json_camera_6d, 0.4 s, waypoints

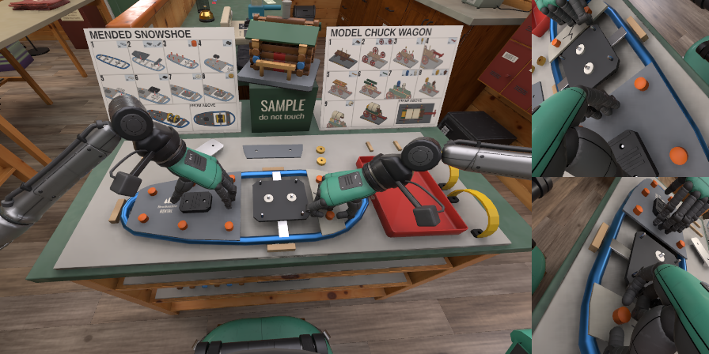R 144 92 479, -1 63 77, -100 -5 3, 16, tips 17 25 106, 18 68 107, 6 44 74, -10 40 66, -21 39 60. L -141 54 465, -24 61 76, -97 -10 -23, 96, tips 15 12 123, 21 -106 124, 4 -105 126, -13 -107 122, -28 -104 102. Base. Head -3 43. Camera 1278, 1 -63 -77
{"right": {"position": [0.144, 0.092, 0.479], "rotation": [-0.054, 0.773, -0.632, -0.999, -0.046, 0.030], "gripper": 0.016, "thumb": [0.017, 0.025, 0.106], "index": [0.018, 0.068, 0.107], "middle": [0.006, 0.044, 0.074], "ring": [-0.010, 0.040, 0.066], "little": [-0.021, 0.039, 0.060]}, "left": {"position": [-0.141, 0.054, 0.465], "rotation": [0.063, 0.786, -0.615, -0.969, -0.098, -0.225], "gripper": 0.096, "thumb": [0.015, 0.012, 0.123], "index": [0.021, -0.106, 0.124], "middle": [0.004, -0.105, 0.126], "ring": [-0.013, -0.107, 0.122], "little": [-0.028, -0.104, 0.102]}, "base": [0.000, 0.000, 0.000], "head": [-0.061, 0.751]}

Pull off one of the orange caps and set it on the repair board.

{"right": {"position": [0.145, 0.094, 0.483], "rotation": [-0.064, 0.767, -0.638, -0.998, -0.052, 0.037], "gripper": 0.009, "thumb": [0.018, 0.030, 0.106], "index": [0.017, 0.064, 0.108], "middle": [0.006, 0.044, 0.075], "ring": [-0.010, 0.040, 0.067], "little": [-0.020, 0.039, 0.060]}, "left": {"position": [-0.142, 0.062, 0.475], "rotation": [0.063, 0.773, -0.631, -0.958, -0.129, -0.255], "gripper": 0.096, "thumb": [0.015, 0.012, 0.123], "index": [0.021, -0.107, 0.124], "middle": [0.002, -0.125, 0.121], "ring": [-0.013, -0.107, 0.122], "little": [-0.028, -0.104, 0.102]}, "base": [0.000, 0.000, 0.000], "head": [-0.070, 0.749]}
